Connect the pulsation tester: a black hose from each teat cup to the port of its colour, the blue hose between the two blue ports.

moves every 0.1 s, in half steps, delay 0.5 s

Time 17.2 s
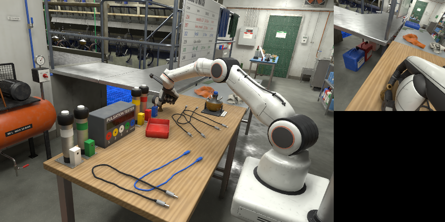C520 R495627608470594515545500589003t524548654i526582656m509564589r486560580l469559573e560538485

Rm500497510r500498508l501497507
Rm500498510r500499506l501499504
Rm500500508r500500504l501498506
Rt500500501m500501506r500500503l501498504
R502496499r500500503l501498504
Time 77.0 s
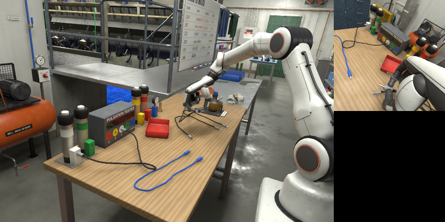C520 R540600518510597479402513515000t525552654i526579656m509564589r485561579l469560572e595504436

R427500474504546504500
R427508474502546504500
R427516474498548505500
R435526477496548504500
R441536480494550505500
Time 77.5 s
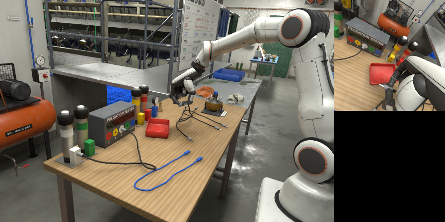C520 R519591511508598483423517562000t525553654i526579656m509564589r485561579l469560572e591495418

R445546483493554504500
R452550484490556503500
R459554485493558504500
R465558484495562503500
R467560483496564502500
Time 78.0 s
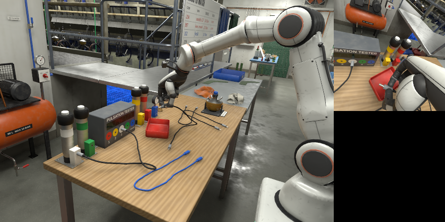C520 R499594505497598481457516589000t525553654i526579656m509564589r485561579l469560572e584495414

R466560486498564501500
R457560490502556504500
R445554498504544504500
R445538507505528502500
R453520514
